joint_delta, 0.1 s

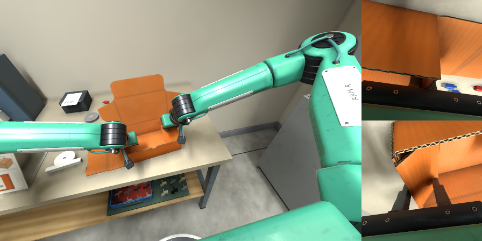R joints 109 32 -120 117 -117 55 -89, 583 -83 63, 48 16 -86, -14 98 11, 41. L joints 95 34 -111 121 -128 77 -78, 559 121 22, 51 6 -86, -11 99 0, 3. Torso joints 484. Base. Camera 132 -20 530, 71 -17 -69, -23 -97 0

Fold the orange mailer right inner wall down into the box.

R494502498492512491486499 L489495488497469498513497 T499 B500500500
